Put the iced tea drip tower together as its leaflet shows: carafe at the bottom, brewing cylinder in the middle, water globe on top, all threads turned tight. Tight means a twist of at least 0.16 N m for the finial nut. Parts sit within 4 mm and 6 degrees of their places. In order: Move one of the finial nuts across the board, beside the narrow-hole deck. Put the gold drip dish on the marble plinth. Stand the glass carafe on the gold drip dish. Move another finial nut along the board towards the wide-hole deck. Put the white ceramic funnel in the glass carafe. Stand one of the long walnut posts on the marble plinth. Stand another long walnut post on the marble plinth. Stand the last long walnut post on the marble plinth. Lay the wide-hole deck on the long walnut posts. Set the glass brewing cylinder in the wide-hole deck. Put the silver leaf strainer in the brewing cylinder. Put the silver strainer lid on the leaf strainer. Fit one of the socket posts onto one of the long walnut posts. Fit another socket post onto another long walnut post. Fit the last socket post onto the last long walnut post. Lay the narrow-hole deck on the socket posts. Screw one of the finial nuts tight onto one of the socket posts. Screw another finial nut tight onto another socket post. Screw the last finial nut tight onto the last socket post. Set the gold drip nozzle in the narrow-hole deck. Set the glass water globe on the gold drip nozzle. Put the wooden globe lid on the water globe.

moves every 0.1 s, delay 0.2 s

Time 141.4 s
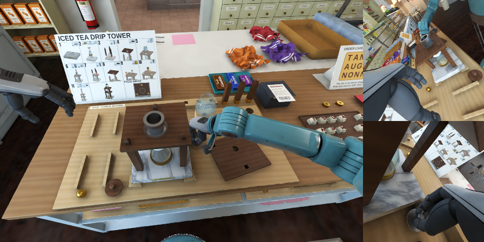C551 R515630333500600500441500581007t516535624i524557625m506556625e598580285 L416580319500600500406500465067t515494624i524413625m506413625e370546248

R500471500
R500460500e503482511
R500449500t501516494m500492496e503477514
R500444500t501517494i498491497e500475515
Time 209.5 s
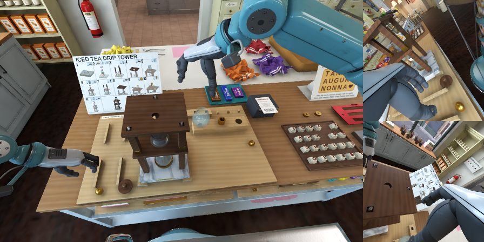C551 R517570339499600502414499550090t515493624i523596627m507600625e600544301 L420640298503600501407503465040t515480624i524425625m506425625e371569229

R530512501499479499500 L501537492
R523516501499483499500 L500526497
R515517501500487499500 L500514499
R508517500500491500500 L500506500
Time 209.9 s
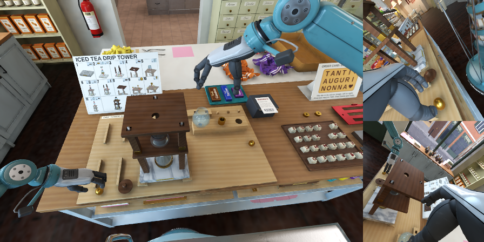C551 R529576339499600500403499523090t515493624i523596627m507600625e607548295 L420655295503600501407504465043t515482624i524424625m506424625e375576228

R503512500499495500500
R501505500
hold
hold
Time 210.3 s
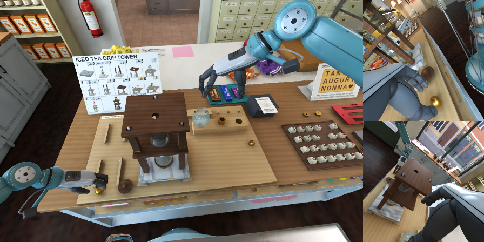C551 R530580339499600500401499517090t515493624i523596627m507600625e607550294 L420656295503600501407503465043t515482624i524424625m506424625e375577228

hold
L500502500
L499505500
L499506500
L500506500
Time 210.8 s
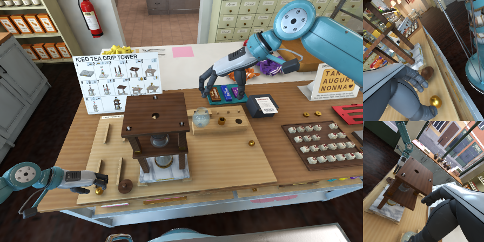C551 R530580339499600500401500517090t515493624i523596627m507600625e607550294 L420657295503600501407503464043t515482624i524424625m506424625e375577228

L500505500
L500505500
L500505500
L500506500
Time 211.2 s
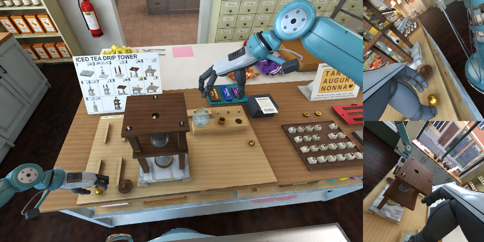C551 R530580339499600500401500517090t515493624i523596627m507600625e607550294 L420659295503600501407503465043t515482624i524424625m506424625e376579229

L500506500
L500506500
L500505500
L500505500
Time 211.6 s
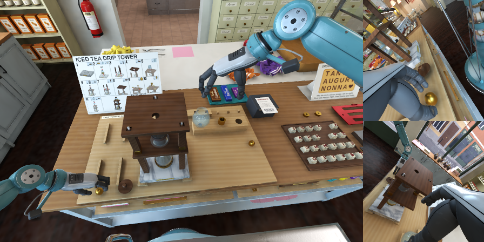C551 R530580339499600500401500517090t515493624i523596627m507600625e607550294 L420661295503600501407503465043t515482624i524424625m506424625e377580229

L500505500
L500505500
L500504500
hold
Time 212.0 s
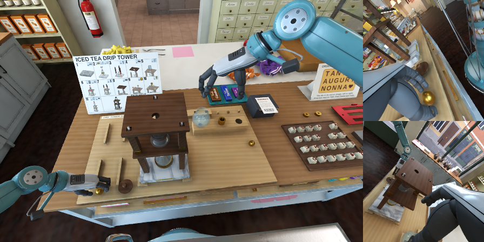C551 R530580339499600500401500517090t515493624i523596627m507600625e607550294 L420663295503600501407503465043t515482624i524424625m506424625e378582229

L500502500
hold
L500500500
hold
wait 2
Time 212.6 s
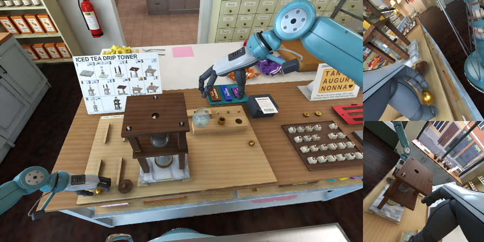C551 R530580339499600500401500517090t515493624i523596627m507600625e607550294 L420664295503600501407503465043t515482624i524424625m506424625e379582229

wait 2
Lt500498500i500502500m500502500
Lt500492500i500507500m500507500
Lt500488500i500512500m500512500
Lt500489500i500512500m500512500
Lt500498500i500502500m500501500
Lt500496499i500501499m500501499
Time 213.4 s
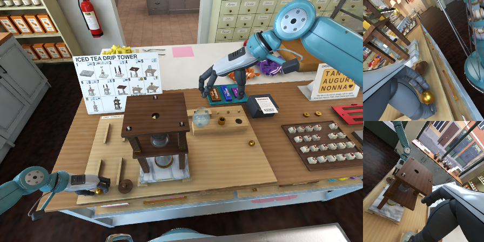C551 R530580339499600500401500517090t515493624i523596627m507600625e607550294 L420664295503600501407503465025t515474624i524433625m506433625e379582229

L500500500t501491497i499503498m500503498
Lt501488497i499506499m500506498
Lt501490497i499505499
Li499506499
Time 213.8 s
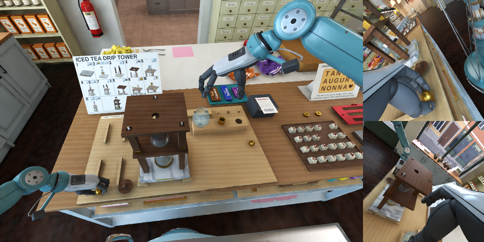C551 R530580339500600500401500517090t515493624i523596627m507600625e607550294 L420664295503600501407503465020t516470624i524435625m506435625e379582229

Lt500490497m500506498
hold
hold
L500492500
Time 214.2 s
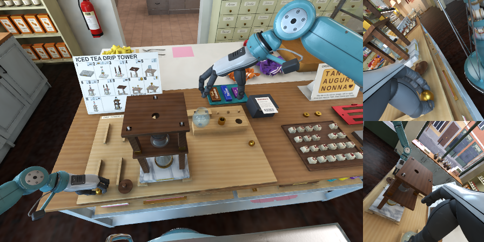C551 R530580339499600500401500517090t515493624i523596627m507600625e607550294 L420664295503600501407503465019t515470623i523436625m507436625e379582229

L500482500
L500470500
L499459500
L499449500
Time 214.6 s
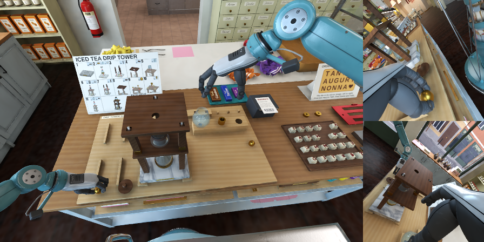C551 R530580339499600500401500517090t515493624i523596627m507600625e607550294 L420659295503600501407503464019t515470623i523436625m507436625e376578228

L501443500
L503443501
L504446502
L508448504
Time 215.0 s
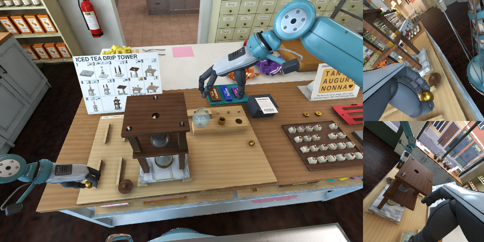C551 R530580339499600500401500517090t515493624i523596627m507600625e607550294 L420637295503600502407503464019t515470623i523436625m507436625e369563227

L511449505
L515452506
L517456507
L519460509
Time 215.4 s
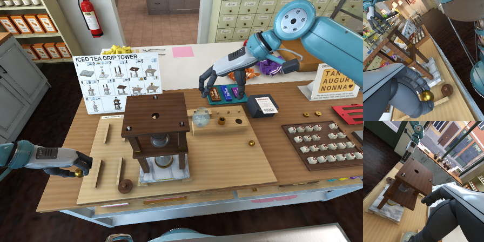C551 R530580339500600500401500517090t515493624i523596627m507600625e607550294 L424614296503600501407503464019t515470623i523436625m507436625e367555229

L522462509
L525464511
L529465513
L533465514
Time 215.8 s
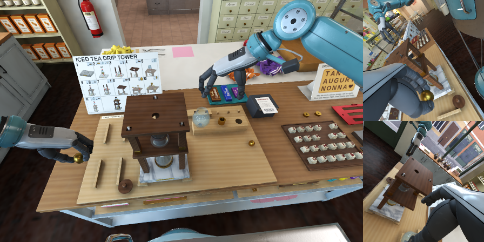C551 R530580339500600500401500517090t515493624i523596627m507600625e607550294 L433597300503600501407503465019t515470623i523436625m507436625e369560237

L537466515
L539468516
L539470517
L535477515
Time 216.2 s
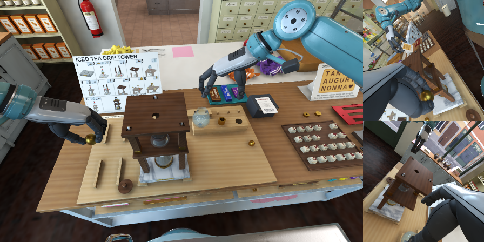C551 R530580339500600500401500517090t515493624i523596627m507600625e607550294 L447582306503600501407503465019t515470623i523436625m507436625e378566258

L530487512
L522498509
L515507506
L508513503t502490497m499506498
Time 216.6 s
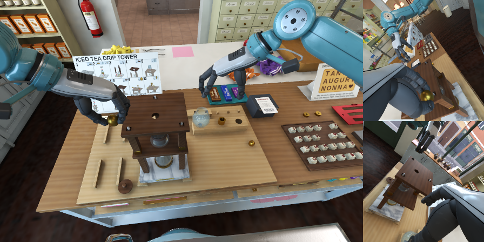C551 R530580339500600500401500517090t515493624i523596627m507600625e607550294 L461574312503600501407503465019t515470623i523436625m507436625e388565272

L503515501
L501509500
hold
L500500500
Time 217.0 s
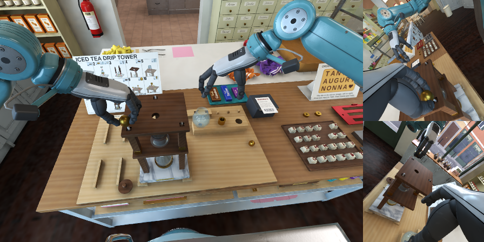C551 R530580339500600500401500517090t515493624i523596627m507600625e607550294 L465580313503600501407503465019t516470623i523436625m506436625e389568272

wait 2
L500501500t500490498
L501502500
L501503500
L501503500
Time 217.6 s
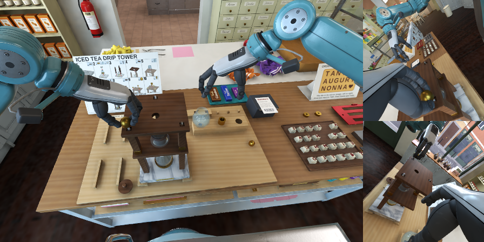C551 R530580339499600500401500517090t515493624i523596627m507600625e607550294 L465580313503600501407503465019t516470624i523436625m506436625e389568272

L500503500
L500503500
L500503500
L500503500
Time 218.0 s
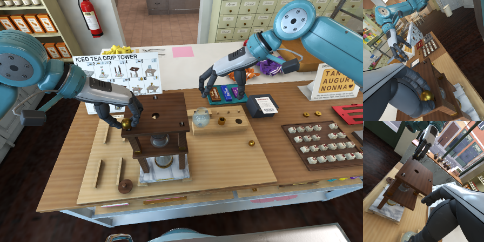C551 R530580339499600500401500517090t515493624i523596627m507600625e607550294 L465582313503600501407503465019t516471624i523437625m506436625e389569271

L500503500
L500503499
L500503499
L500502500
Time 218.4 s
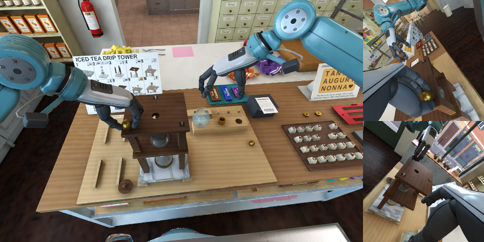C551 R530580339499600500401500517090t515493624i523596627m507600625e607550294 L465583313503600501407503465019t516471624i523437625m506436625e389570271

L500502500
L500502500
Lt499490497
L500500500
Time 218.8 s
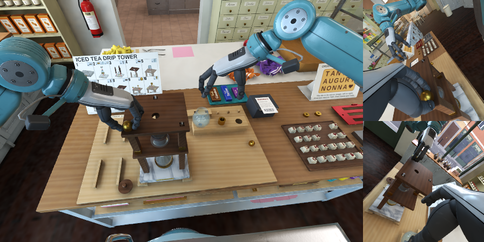C551 R530580339499600500401500517090t515493624i523596627m507600625e607550294 L465584313503600501407504465019t516470624i523437625m506436625e389570270

hold
hold
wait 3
L500500501500507500500
L500500501500515500500
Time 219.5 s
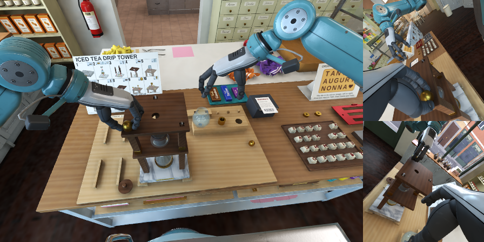C551 R530580339499600500401500517090t515493624i523596627m507600625e607550294 L465584313503600501407503465019t515470624i523437625m506436625e389570271

L500500500500523500500
L500500500500530500500
L500500501500539500500
L500501501500545500500
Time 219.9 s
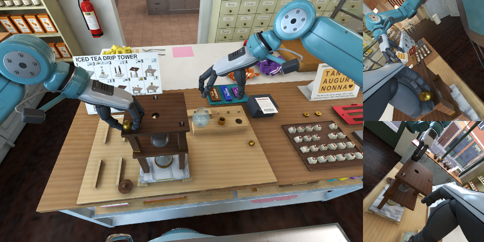C551 R530580339500600500401500517090t515493624i523596627m507600625e607550294 L465584313503600500400503496019t515470624i523437625m506436625e392569274

L500501501500549500500e527487528
L501501501500550500500e522472528
L501501501500550500500e519460527
L500500501501549500500e520456525
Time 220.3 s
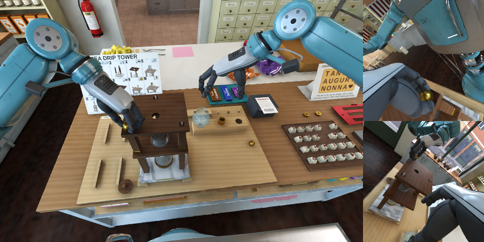C551 R530580339500600500401500517090t515493624i523596627m507600625e607550294 L465584313503600498421504561019t515470624i523437625m506436625e402563286

L501500501501549500500e524456522
L501500501500545500500t500492498i500504499m500504499e526459518
L500500501500528500500t500497500i500501500m500501500e516471510
L500499500501506500500t500501500i500499500m500499500e502483502
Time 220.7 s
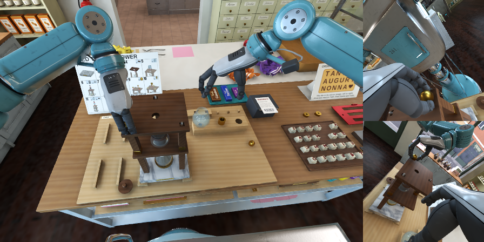C551 R530580339500600500401500517090t515493624i523596627m507600625e607550294 L465584314501600496480504598019t515470624i523437625m506436625e412545295

L500499500501478500500t500501500i500499500e482491493
L499499500501456500500t500502500i500498500m500498500
L498500500500446500500t500502500i500498500m500498500
L499500499500444500500t500503500i499497500m500497500
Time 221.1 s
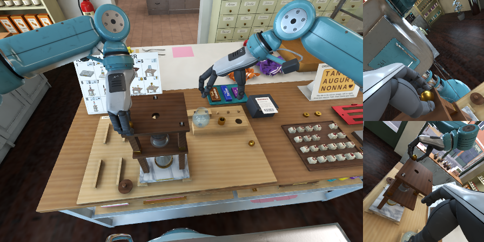C551 R530580339499600500401500517090t515493624i523596627m507600625e607550294 L465583314501600498467503594023t515472624i524435625m506434625e406540292

L500500499500443500500
L500499500500443499500i500497500m500498500
L499499499500444498500t500501500e464493464
L499500499500446499500t500501500m500499500
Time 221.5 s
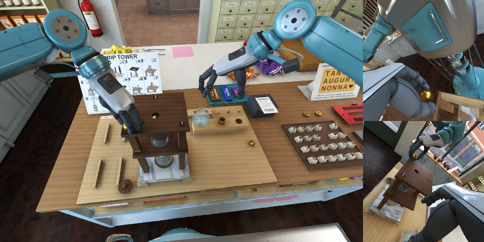C551 R530579339499600500401499517090t515493624i523596627m507600625e607550294 L465583314501600500408501540028t515475624i523432625m506431625e388541280

L500499499500450499500t500501500
L501499499501454499500
L501500499501457499500t500496500i500505500m500504500
L501500498500458499500e499503499
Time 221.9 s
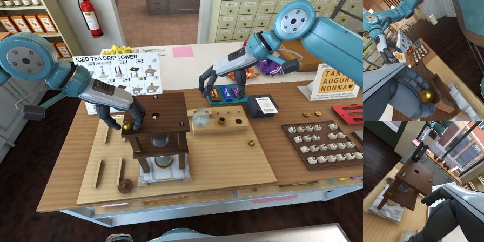C551 R530580339499600500401499517090t515493624i523596627m507600625e607550294 L464584314501600501406501465031t515476624i523430625m506430625e379537269

L501499499500457499500i500505500m500505500e507513509
L501499501501468499500t500497500i501500500
L501499501501486499500i500502499m500501499
L500500500500510500500t501493499i499504499m500502499
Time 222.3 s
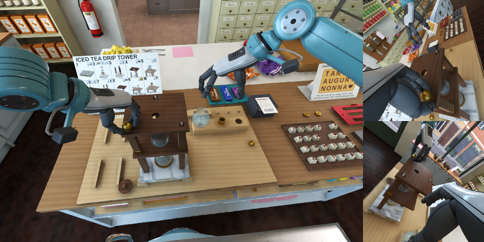C551 R530580339499600500401500517090t515493624i523596627m507600625e607550294 L465584313501600502443502418023t515472624i524435626m506434625e380539271

L499501500499532501500t501489497i499506498m500505498
L499501501500543500500
L500500501500546499500t500489497i499507498m500506498
L500499502500546499500
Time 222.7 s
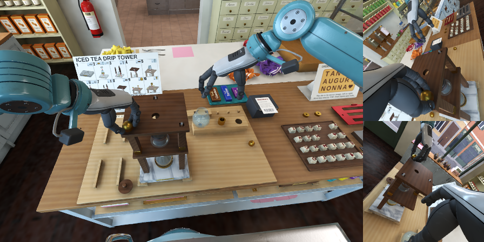C551 R530580339499600500401500517090t515493624i523596627m507600625e607550294 L465584313501600502420502440019t516470624i524436625m506435625e378540269

L500499502500548500500
L500500501500551500500
L501500501500554500500
L501499501500556500500
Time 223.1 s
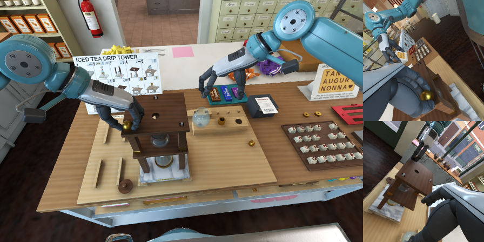C551 R530580339500600500401500517090t515493624i523596627m507600625e607550294 L465584314502600500400502507019t516470624i523436625m506436625e384543275

L501500501500557500500e541499535
L501500501500557500500e544492533
L501499500500557501500
L501499500501556501500t499490497i500505499e546483525
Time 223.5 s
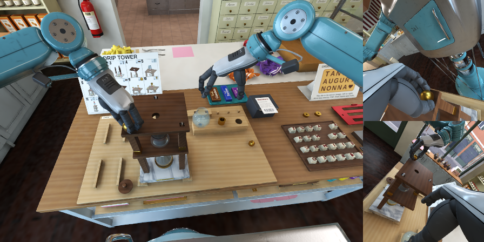C551 R530580339500600500401500517090t515493624i523596627m507600625e607550294 L465584314503600498430503571019t516470624i523436625m506436625e400543289

L501499500501540501500t500496499i500502500m500502500e531478515
Lt500501500i499500500m500499500e512482505
L498499500500487501500t500501500i499499500e491488496
L498500500500461501500t500502500i500498500m500498500
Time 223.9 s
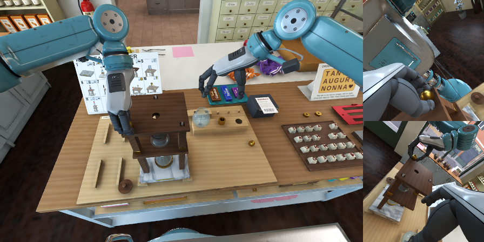C551 R530580339499600500401500517090t515493624i523596627m507600625e607550294 L465584314501600497488503599021t516471624i524435625m506435625e412537296

L498500500500448501500t500502500i500498500m500498500
L499500499500444500500t500503500i500497500m500497500
L499500499500443500500
L499500499500444500500t500502500m500498500e457494464
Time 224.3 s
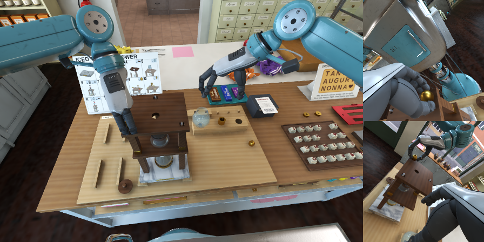C551 R530580339499600500401499517090t515493624i523596627m507600625e607550294 L465584314502600498429502571026t516473624i523433625m506432625e398536288

L499500499500445499500t500502500i500499500
L500500499500447499500i500499500m500499500
L500500499500451499500e479485473
L500499499501456500500i500499500
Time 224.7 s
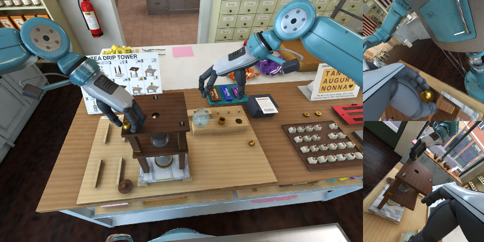C551 R530580339499600500401499517090t515493624i523596627m507600625e608550294 L465584314502600500400502497030t516476624i523431625m506430625e383533274

L501499499501459500500t499500500i500501500m500501500
L501500498500460499500t499496500i500505500m500505500e496499496
Re500502500 L501500499500460499500e501513503
L501500500500461499500t500496500i500505500m500505500e506520511
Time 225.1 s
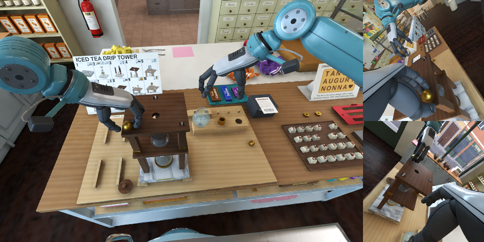C551 R530580339499600500401499517090t515493624i523596627m507600625e607550294 L465583313501600502420502440028t515475624i523432625m506432625e379528268

L501499501501474499500t500496500i500499500
L500499501501492500500t501498499i500502499m500501499
L499500500500515501500t501493498i500504499m500503498
L499501500499534500500t501489497i499506499m500505498
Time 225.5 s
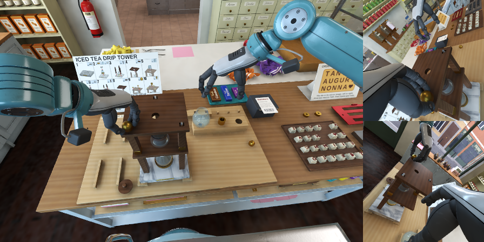C551 R530580339499600500401500517090t515493624i523596627m507600625e607550294 L465584313501600503447503415022t515472624i523435625m506435625e380534271

L499500501499542500500m500505498
L499500501500543499500t500490497i499506498m500506498
L500500501500544499500
L500500502500546499500e513507517
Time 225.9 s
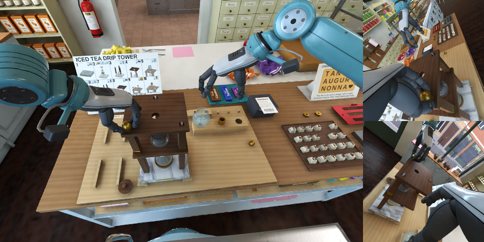C551 R530580339499600500401500517090t515493624i523596627m507600625e607550294 L465584313502600501411502455019t516470624i523436625m506436625e379535269

L500499502500549500500
L501499501501552500500
L501499501500555500500
L501499501500557500500e540503535
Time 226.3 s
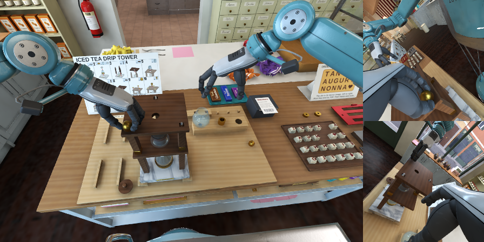C551 R530580339500600500401500517090t515493624i523596627m507600625e607551294 L465584314502600500401502515019t516470623i523437625m506436625e386539278

L501499501500557500500
L501499500501557501500t499490498e546497529
L502499500501557501500e546490524
L501499500500542501500e533485515
